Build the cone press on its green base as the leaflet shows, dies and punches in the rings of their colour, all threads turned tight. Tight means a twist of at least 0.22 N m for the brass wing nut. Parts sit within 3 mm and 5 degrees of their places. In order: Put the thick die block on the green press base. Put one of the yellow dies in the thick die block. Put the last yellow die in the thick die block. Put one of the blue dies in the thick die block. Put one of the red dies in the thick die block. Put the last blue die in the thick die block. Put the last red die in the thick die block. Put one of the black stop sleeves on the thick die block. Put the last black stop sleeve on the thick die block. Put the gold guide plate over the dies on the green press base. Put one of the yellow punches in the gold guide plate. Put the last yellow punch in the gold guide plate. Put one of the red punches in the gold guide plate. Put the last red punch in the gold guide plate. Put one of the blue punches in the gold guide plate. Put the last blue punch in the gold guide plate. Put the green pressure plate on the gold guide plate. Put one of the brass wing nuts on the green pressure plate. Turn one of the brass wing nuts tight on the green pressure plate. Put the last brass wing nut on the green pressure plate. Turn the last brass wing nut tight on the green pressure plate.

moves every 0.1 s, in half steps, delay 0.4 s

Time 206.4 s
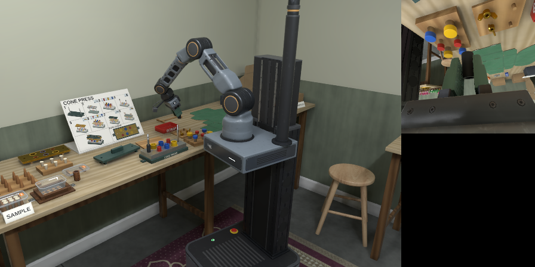C521 R469641701539588527445499583018e501546650

R493520452497494500500
R497516480
hold
hold
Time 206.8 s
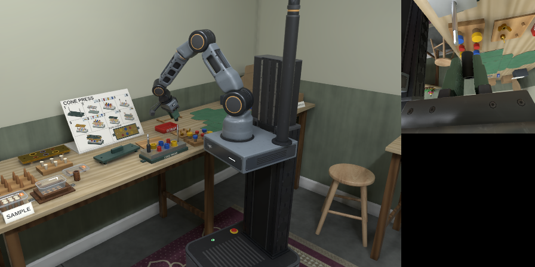C521 R468638675535588532433499574018e504535634

hold
hold
R502504503
R506506508
R509506508
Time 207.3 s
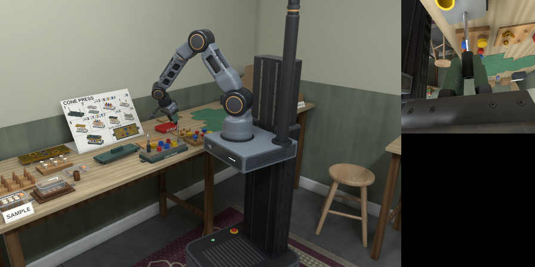C521 R467640672534588532432500573018e503536633

R509506508
R508506507
R506506508
R504510505
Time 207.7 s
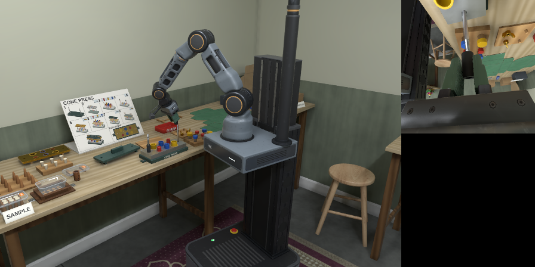C521 R468641673534588532432500574018e503536633

R501512502
R500514500
R499514498
R500514500
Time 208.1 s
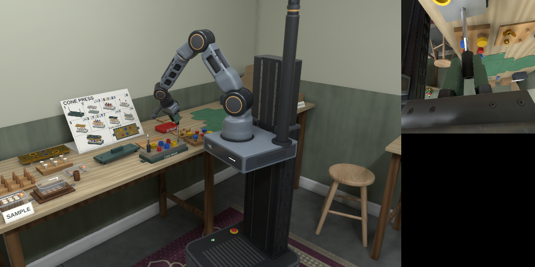C521 R470641675534588532432500573018e504536634

R500514500
R500514500
R500514500
R500512500
